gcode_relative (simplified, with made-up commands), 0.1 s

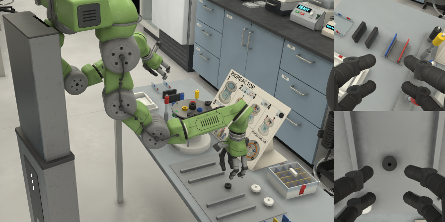R 463 -356 82, -1 0 -100, 19 98 0, 36, tips 19 -26 147, 18 26 147, -18 25 146, -18 -26 147. L 535 224 247, 64 17 -75, 25 -97 0, 32, tips 18 24 147, 18 -24 147, -18 -25 147, -18 24 147. Base. Camera -481 -1223 1033, 51 71 -49, 82 -57 3

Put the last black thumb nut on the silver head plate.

T1 G91 G1 X1.9 Y-0.2 Z-11.5 A0.0 B0.0 C0.0 S36.3
T2 G91 G1 X0.0 Y0.0 Z0.0 A0.0 B0.0 C0.0 S32.3
